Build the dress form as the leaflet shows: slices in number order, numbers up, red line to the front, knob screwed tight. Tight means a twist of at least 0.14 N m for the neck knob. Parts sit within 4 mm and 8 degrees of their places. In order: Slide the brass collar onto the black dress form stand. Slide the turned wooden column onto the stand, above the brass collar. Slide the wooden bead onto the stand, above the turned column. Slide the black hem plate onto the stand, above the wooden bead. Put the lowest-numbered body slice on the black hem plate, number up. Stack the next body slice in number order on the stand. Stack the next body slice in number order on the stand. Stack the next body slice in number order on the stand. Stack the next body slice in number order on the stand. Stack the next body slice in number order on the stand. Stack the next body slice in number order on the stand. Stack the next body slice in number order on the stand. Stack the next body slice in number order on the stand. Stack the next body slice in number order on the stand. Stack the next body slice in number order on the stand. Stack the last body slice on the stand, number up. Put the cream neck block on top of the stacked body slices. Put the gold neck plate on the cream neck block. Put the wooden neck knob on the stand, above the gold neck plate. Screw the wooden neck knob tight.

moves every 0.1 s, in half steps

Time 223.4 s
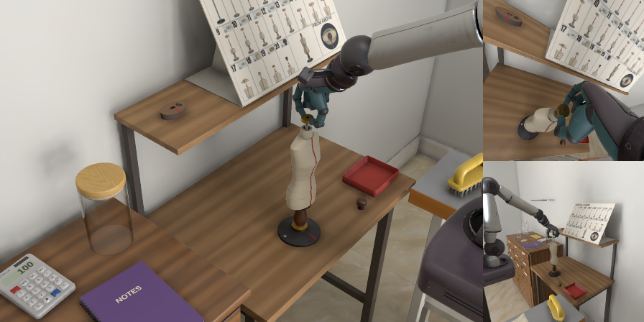C537 R533687534493600497454500589013t517527607i518565608m506544565r490541558l478541552e617592471

R502534500
R502528500
hold
hold
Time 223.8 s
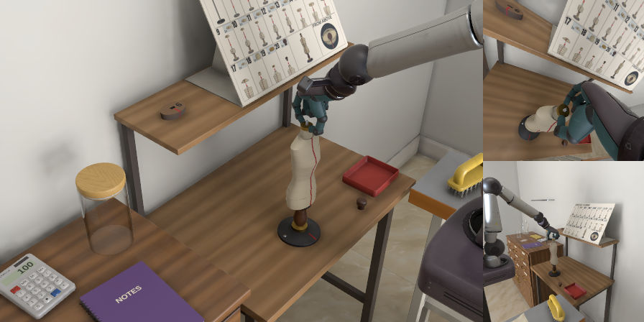C537 R533691534493600497454500589013t517527607i518565608m506544565r490541558l478541552e616592473

hold
Ri500496498r500501499
Rt500500503i500501505m500499504
Rt501493512i499513515m499499523r500500501
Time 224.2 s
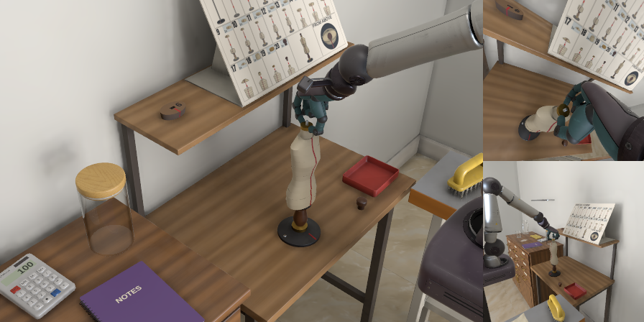C537 R533691534493600497454500589014t517526609i517566611m506544567r490542557l478541552e616592473

Rt497476517i501529517m498522551r500500503l501500502
Rt498467513i503535510m499548555r500499504l501497503
R502500498t500470504i505526501m499562536r500499507l500499503
Rt500483499i506512499m501556521l500499505
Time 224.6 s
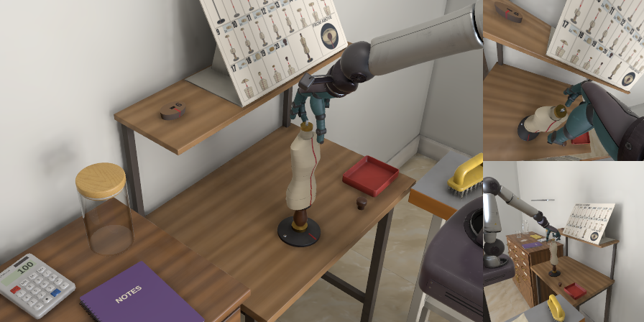C537 R534690534493600497454500589089t516492624i521603625m505589626r490541563l479540555e616592473

Ri504503499m502536503r500499504l500500504
Rt499497499m501509499r500500502l501499503
Rt499499500l500500501
R506498503500496498500t499516501i500485501m500487500l500500501
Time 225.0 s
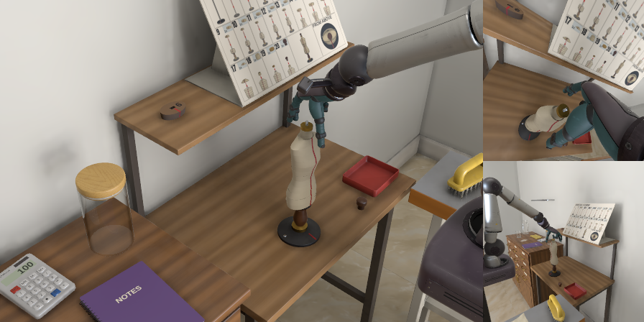C537 R533691534494600497454500589096t515488623i524605624m506607625r490540566l479539559e616593473

R510502510500490498500
R519506518500482498500t500515501i500487500m500488500
R526510525500474500500t500511500i500489500m500488500
R533516532502468500500t500513500i500488500m500488500
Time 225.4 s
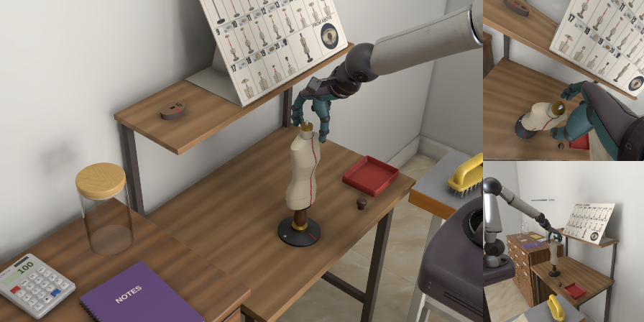C537 R536693537495600496443501582065t515508625i524585625m506589625r490540566l478539560e616593474

R539526542502462498500t500513500i500488500m500488500
R543536544502458498500t500510500i500490500m500488500
R544544547502456498500t500502500i500495500m500489500
R547550543502456498500t500502500i500497500m500495500
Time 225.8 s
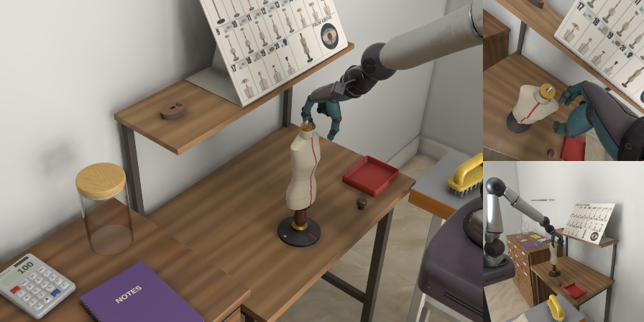C537 R543700544498600496425501566041t515518625i524574626m506575625r490540566l478539560e618593481

R548556539502454500500i500498500
R550562536502454500500t501512498i500493499m500496499r500500498l501500498e574540617
R551566532504454501500t500504499i500497499m500497499r500500499l501500500e584552619
R552568528504456501500t500499500i500501500m500499500r500499500
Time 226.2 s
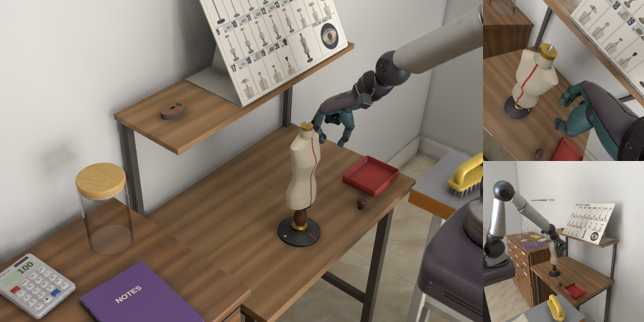C537 R552711551499600497410501543031t515525624i524569625m506572625r490540565l479539559e629600501

R553572524502456500500t500495501r500500501l500500501
R555576522502456500500
R556580518502456500500t500499500
R558584517502456500500
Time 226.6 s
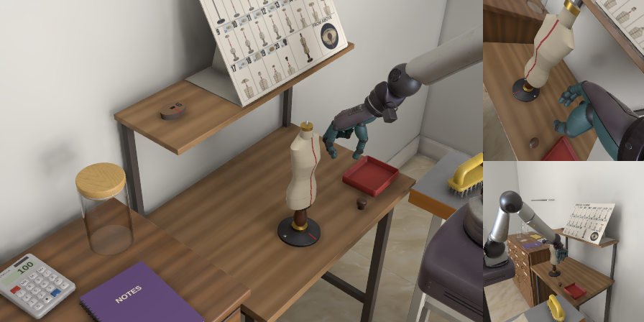C537 R561725555500600498401500517037t515521624i524572625m506573625r490540566l479539560e644613518

R559586513502456500500
R561586511502454500500
R561588509502456500500
R557584508502458500500
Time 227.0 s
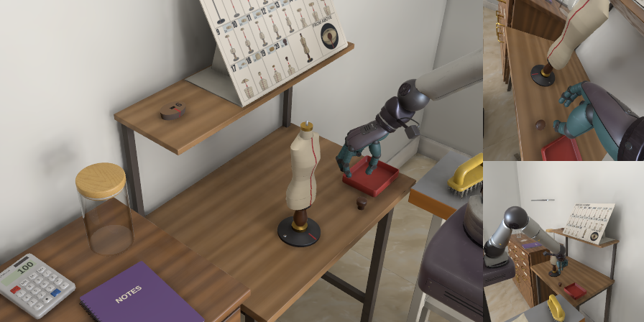C537 R571738556500600499400500493037t515521624i524572625m506573625r490540566l479539560e656629529

R552576507502462498500
R544562504502468498500
R534548502502476500500
R522532500500486500500
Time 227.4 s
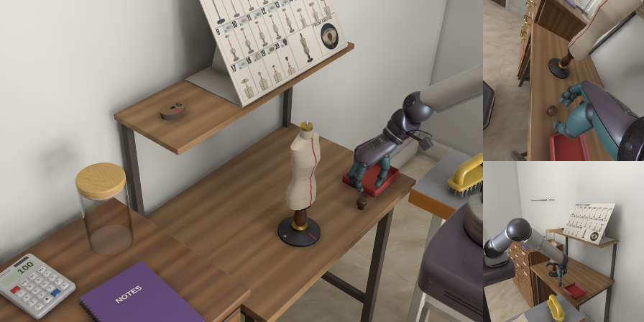C537 R579751558500600500404500471037t515521624i524572625m506573625r490540566l479539560e661641534

R512514500500492500500
R504504499
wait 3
R498498498
R497498495
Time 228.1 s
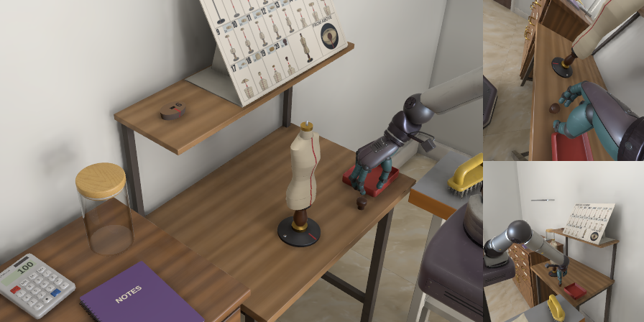C537 R580752558500600500405500469037t515521624i524572625m506573625r490540566l479539560e662643535

hold
hold
hold
R491506494
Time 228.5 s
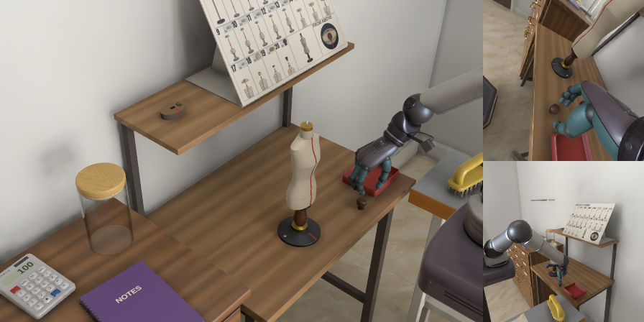C537 R580752558500600500405500469037t515521624i524572625m506573625r490540566l479539560e661643535

R481516492
R477526490
R483532493
R491534494
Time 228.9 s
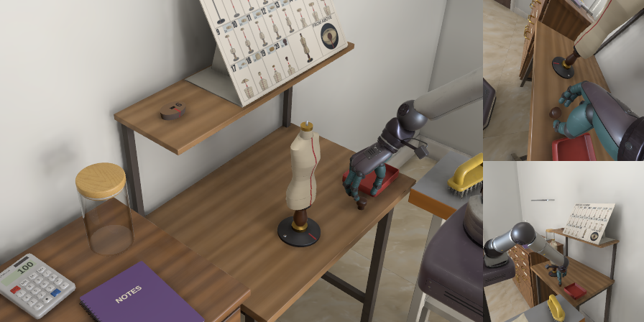C537 R576757556500600500405500469037t515521624i524572625m506573625r490540566l479539560e659645537

R496534497
R498528498
R500520498
R500510498
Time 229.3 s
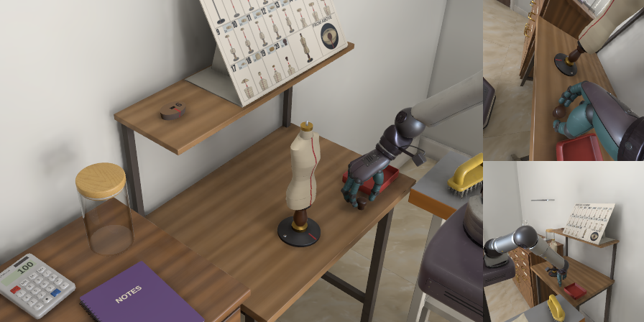C537 R576762556500600500405500469037t515521624i524572625m506573625r490540566l479539560e658649540

R500504498
hold
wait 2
Rt500505500i500495500m500495500
hold
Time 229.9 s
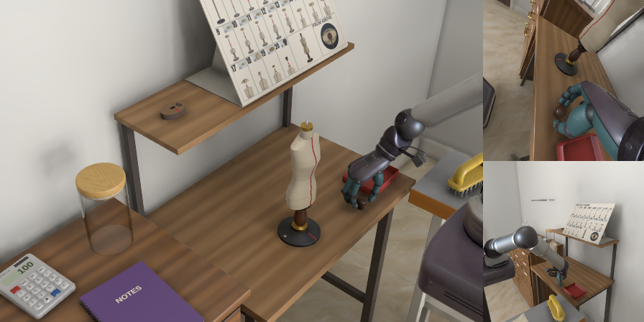C537 R576762556500600500405500469033t515523624i524570625m506571625r490540566l479539560e658650540

Ri500495500m500495500
Rt500504500i500495500m500495500
Ri500495500m500495500
Rt500504500i500495500m500495500
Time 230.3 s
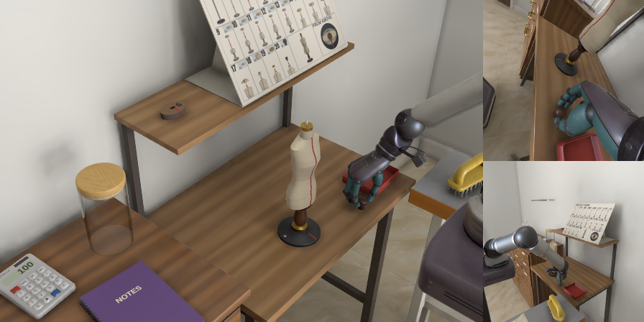C537 R576762556500600500405500469023t515527624i524565626m506565625r490540566l479539560e658650540

Rt500499500i500499500m500495500
Rt500504499i500498499m500498499
Rt501512497i499495498m500496498r500500498l500500498
Rt501516496i499493498m500495497r500500497
R500488498l501500497
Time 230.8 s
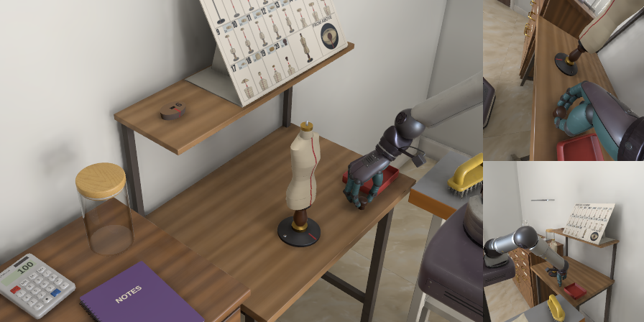C537 R576762556500600500405500469021t515528624i524563625m506563625r490540564l478539558e658650540

R498470498i499493498r500500497
R497446495502496500500m500494498r500500497l501501497
R491424492500490500500i499492498
R483402491500480500500t501514496r500500497l500500498
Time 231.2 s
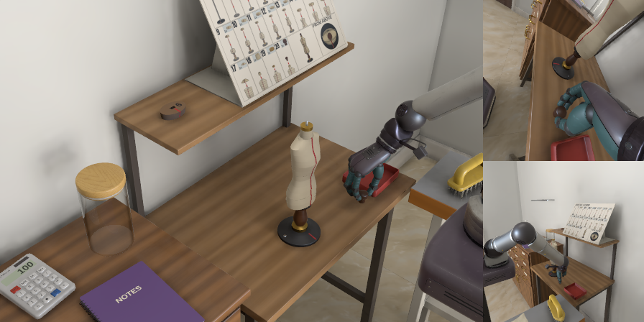C537 R575754556500600500406500467020t515528624i524563625m506563625r490540561l479540555e658644537

R474384487500470500500t501515496m499493497l500500498
R466374484500464500500t502517495i498491497m499492497r500501497l500500498
R461370479500458500500t502519494i498490497m499491496l500501498
R459370478500456500500r500501498l500501498
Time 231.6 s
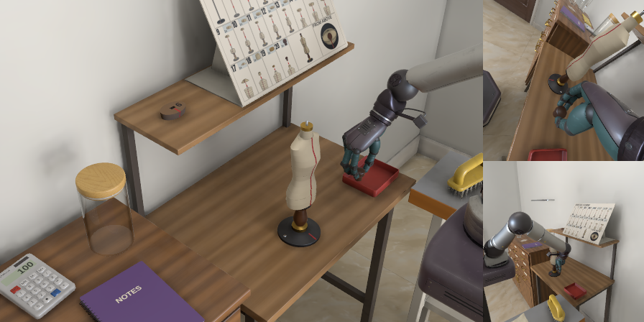C537 R570733554500600500414500449019t515529624i524563625m506563625r490541558l479540553e655633533

R458370476500456500500r500501498
R458372476498458500500l500501499
R456372474498460500500
R454374473498462500500r499502499
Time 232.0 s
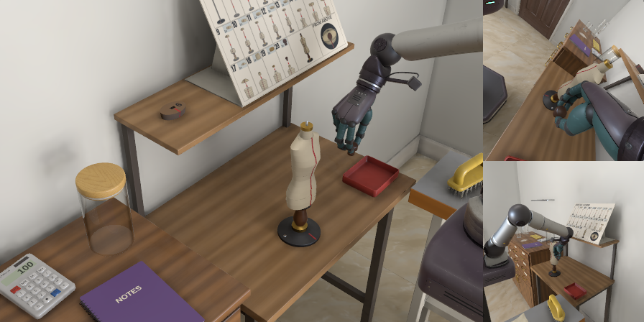C537 R563713550500600500428500430019t515529624i524563625m505563625r490542556l478541551e649626530

R452374471500460498500
R447378468500460500500
R442382463500458500500
R434394460500456500500
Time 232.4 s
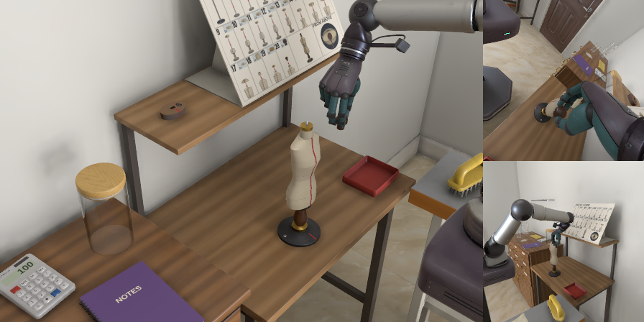C537 R553689545500600500450500413019t515529624i524563625m505563625r490543556l478542551e639621529

R429410455500454500500
R427432454500456498500
R431456455498460498500
R440476461500468500500
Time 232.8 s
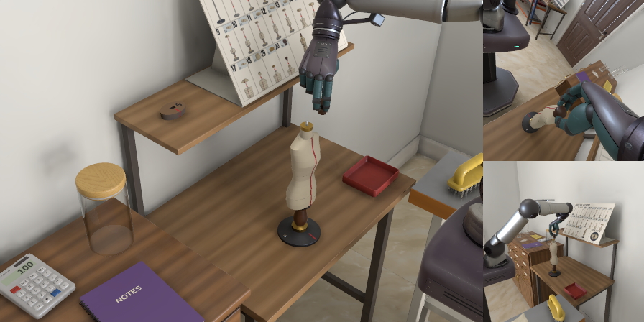C537 R540676538500600500475500403019t515529624i524563625m505563625r490543556l478542551e624622532

R451492469500474500500
R467498478500484500500
hold
hold
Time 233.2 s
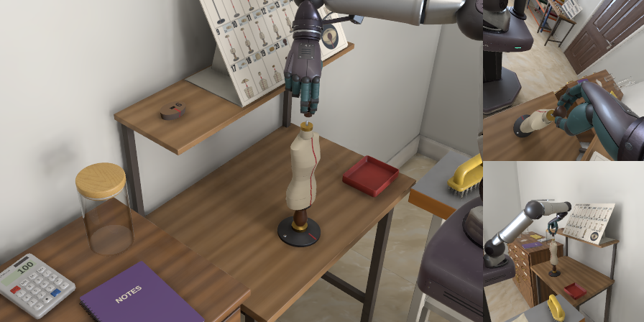C537 R533675534500600500487500401019t515529624i524563625m505563625r490543556l478542551e616624533

hold
hold
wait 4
R502504498500498500500
R502510498
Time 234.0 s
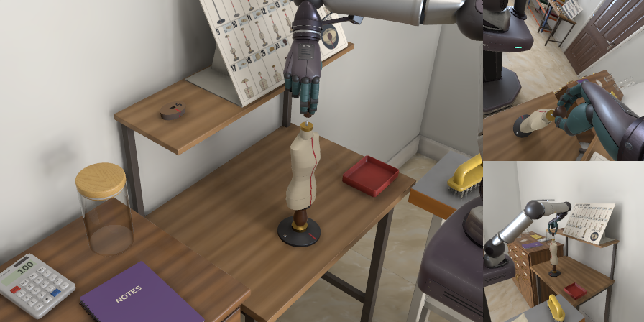C537 R533675534500600500487500401019t515529624i524563625m505563625r490543556l478542551e616624533

R502514498i498489496m501492497
R502514498
R502514498
R502514498
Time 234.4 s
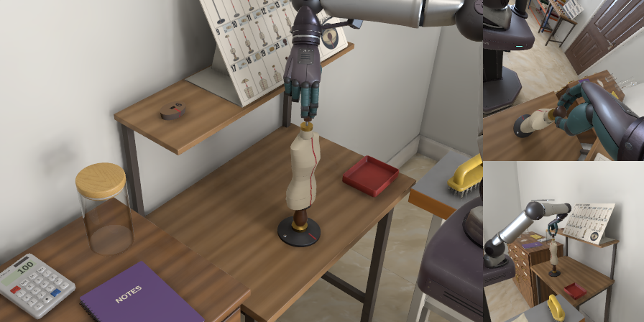C537 R533678533500600500488500401019t515529624i524563625m507563625r490543556l478542551e616624534

R502514498
R502512498
hold
hold
hold
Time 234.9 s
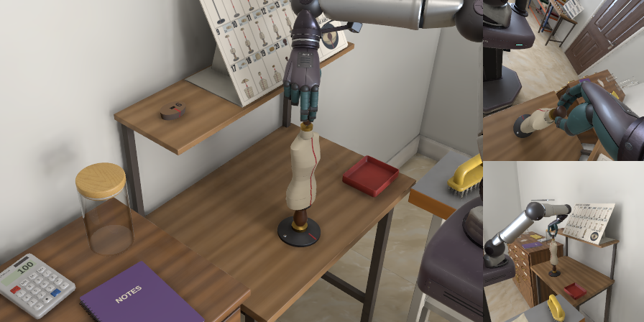C537 R533680533500600500488500401019t515529624i524563625m507563625r490543556l478542551e616625534

R504502501500516500500t503523492i498487496m499490496
R504502501500534500500t503524492
R504502499500562500500t504524492
R504502499500586500500m500489496e571454458
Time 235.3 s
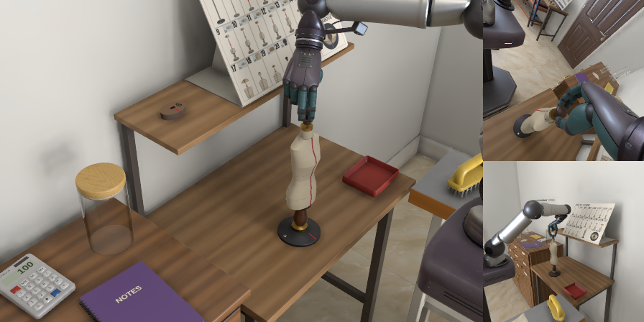C537 R533680533500600500470500405019t514529624i524563625m506563625r490543556l478542551e620622532

R504502499500608500500
R504500501500624500500
R504500499502634500500
R504502499502638500500
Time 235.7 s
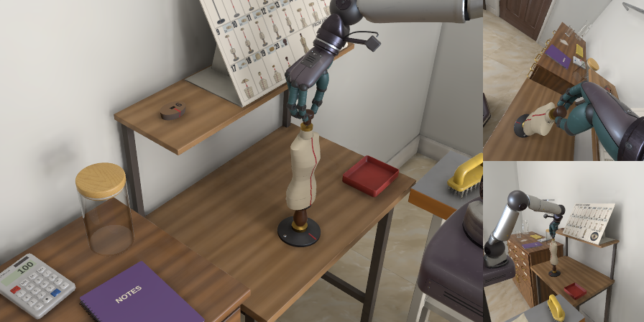C537 R533680533501600500416501446019t514529624i524563625m506563625r490543556l478542551e633609516

R504502499502638502500
R504502499500634502500
R504502499500616502500
R504502499500598500500
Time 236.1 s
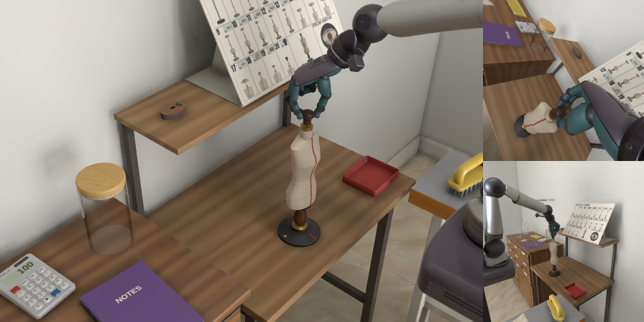C537 R533680533500600500403500523019t514529624i524563625m506563625r490543556l478542551e628594485

R506502499502584500500
R506502499502578500500
R506502499500574500500
R504502499500572500500t505523492i497486495
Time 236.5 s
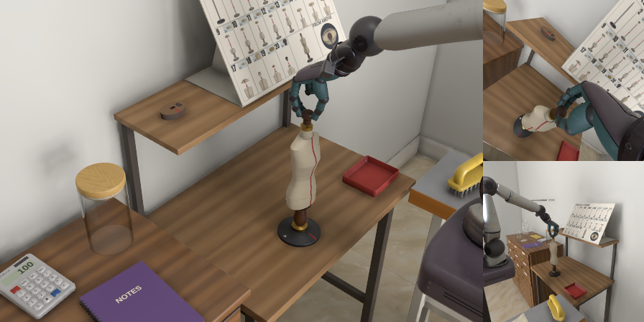C537 R533680533500600500425500566019t515529624i524563625m507563625r490543556l478542551e622592471

R504502499500572500500
R505502497500580498500
R504502499502590498500
R504502499502598500500
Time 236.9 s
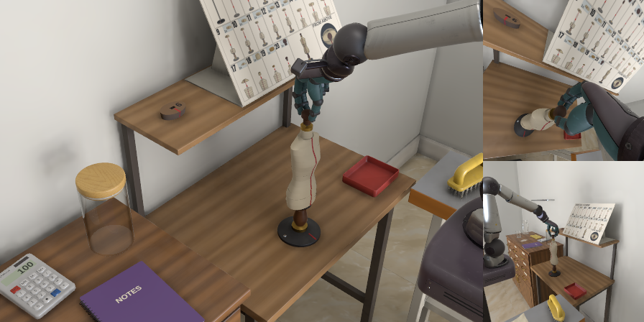C537 R533680533500600499463501593019t516530624i523564626m506563625r490543556l478542551e620593475

R504500499502612500500
R502500498500624500500
R502502498500634498500
R502500498500636498500
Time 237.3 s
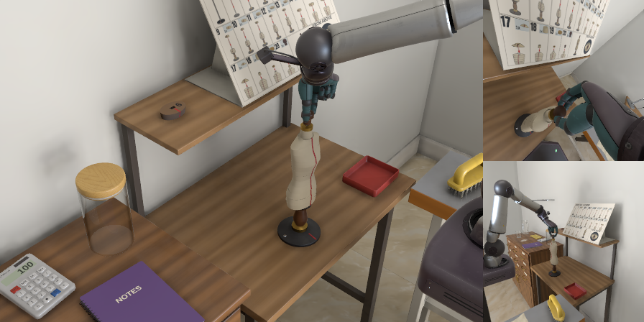C537 R533680533499600499533501594019t517529624i523564625m506562625r490543556l478542551e608596489

R502500498500638498500
R502500498500634498500t501524492
R502500498500616498500
R502500498500592498500e442532520
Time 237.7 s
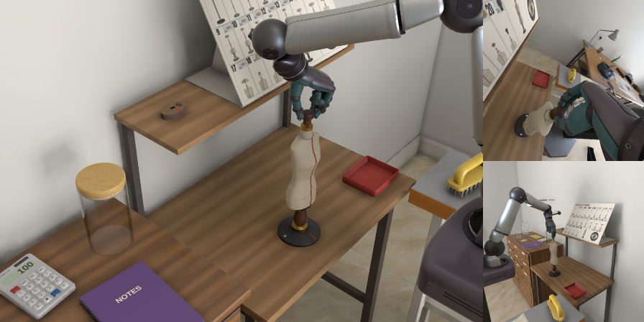C537 R533680533499600500590501543019t516529624i523564625m506562625r490543556l478542551e592604499

R504500499498558498500
hold
hold
R504500499500502500500
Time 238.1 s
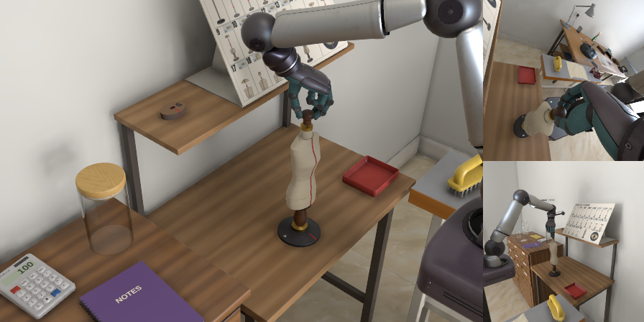C537 R533680533500600500598500519019t516529624i523563625m506562625r490543556l478542551e588607500

hold
Rt501520494i499489497m499492497
R504500499500494500500t500508498i500496499m500497499
R504500499500482500500t500499500i500501500m500501500
R502500498500458500500t500497500i499503500m501503500
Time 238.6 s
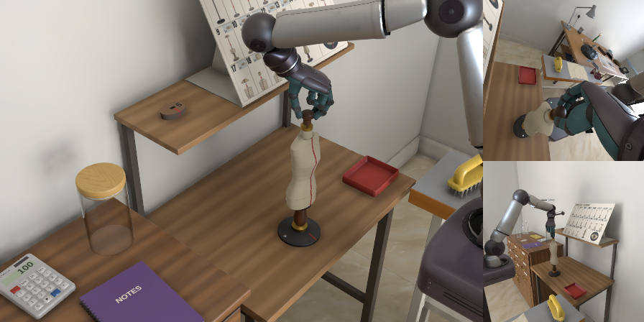C537 R533680533500600500597500522021t517527624i524564626m506563625r490543556l478542551e588606500

R502500500500432500500t500496500i499505500m500505500
R502500500500408500500t499494500i500507500m500509500r500499502l500500502
R502498500500390500500t499496500m500507500r500498506l500499504
R502498498500380500500t499498500i501503500m500504500r500498504l501497504
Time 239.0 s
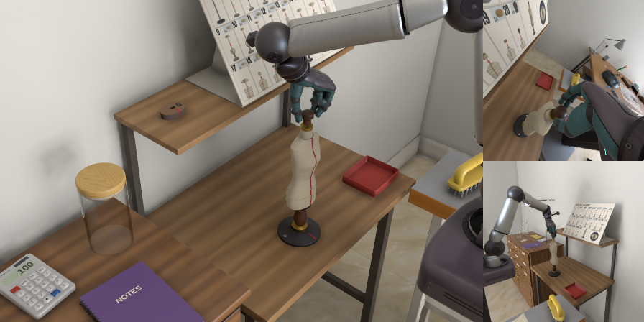C537 R533680533500600500580500560032t516523624i523570626m506570625r490542557l478542552e596601494

R502496498502374500500r500499507l501498505
R504496499502374500500r500499505l500500503
R504496499502374500500l500500503
R502498498500384502500r500500502
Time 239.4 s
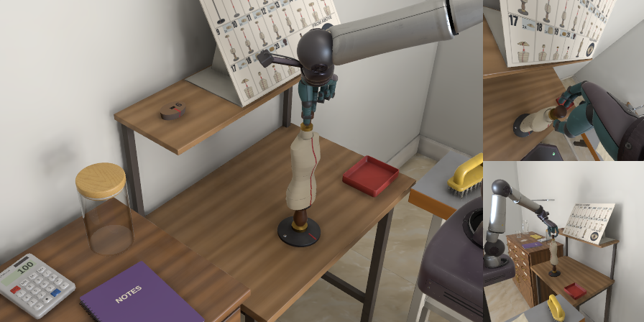C537 R533680533501600500508500600035t516522624i524572626m506572625r490540565l478540558e612594482

R502498498500392502500
R502498498500404502500l501500501
R502496500502416502500
R502496502502426502500
